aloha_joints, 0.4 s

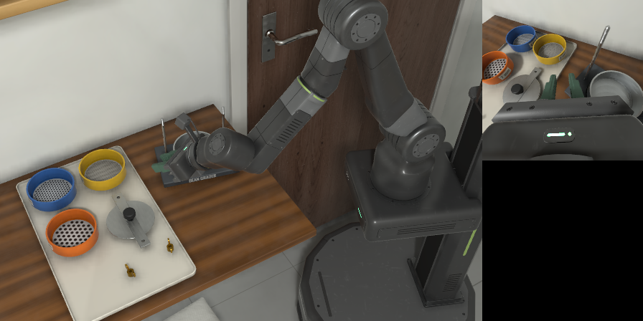R joints -15 36 102 -88 39 -56, 656 17 90, 65 -47 -59, -59 -81 0, 24. Torso joints 372. Base. Camera 596 1022 1140, -8 -68 -73, -99 13 -1
[-0.270, 0.632, 1.777, -1.541, 0.682, -0.972, 0.22, 0.372, 0.000, 0.000, 0.000]

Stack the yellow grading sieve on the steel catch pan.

[-0.210, 0.788, 1.498, -1.477, 0.581, -1.187, 0.22, 0.372, 0.000, 0.000, 0.000]
